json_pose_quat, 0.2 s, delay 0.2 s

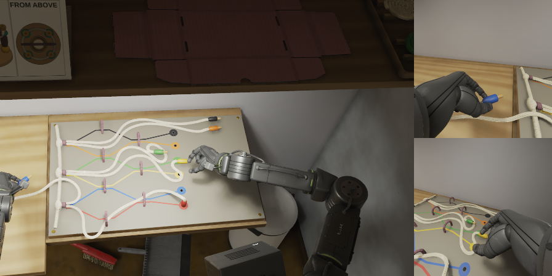R 570 -73 96, 8 57 -82, 99 -14 0, 13, tips 13 22 105, 13 58 105, 5 36 62, -8 34 55, -18 33 50. L 632 422 62, 30 -49 -82, -85 -52 0, 4, tips 14 -27 105, 13 -51 106, 5 -37 55, -8 -35 49, -18 -34 45. Base. Camera -134 275 1385, 50 -27 -82, -28 -95 14
{"right": {"position": [0.570, -0.073, 0.096], "rotation": [0.196, -0.720, -0.626, -0.226], "gripper": 0.013, "thumb": [0.013, 0.022, 0.105], "index": [0.013, 0.058, 0.105], "middle": [0.005, 0.036, 0.062], "ring": [-0.008, 0.034, 0.055], "little": [-0.018, 0.033, 0.050]}, "left": {"position": [0.632, 0.422, 0.062], "rotation": [0.148, 0.831, -0.467, 0.263], "gripper": 0.004, "thumb": [0.014, -0.027, 0.105], "index": [0.013, -0.051, 0.106], "middle": [0.005, -0.037, 0.055], "ring": [-0.008, -0.035, 0.049], "little": [-0.018, -0.034, 0.045]}, "base": [0.000, 0.000, 0.000]}

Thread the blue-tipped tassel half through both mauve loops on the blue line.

{"right": {"position": [0.583, 0.032, 0.084], "rotation": [0.196, -0.720, -0.626, -0.228], "index": [0.013, 0.057, 0.105], "middle": [0.005, 0.037, 0.062], "little": [-0.018, 0.034, 0.049]}, "left": {"position": [0.622, 0.344, 0.053], "rotation": [0.195, 0.730, -0.612, 0.232], "gripper": 0.000, "thumb": [0.014, -0.039, 0.101], "index": [0.014, -0.041, 0.102], "middle": [0.005, -0.038, 0.054], "ring": [-0.008, -0.036, 0.047], "little": [-0.018, -0.035, 0.044]}}
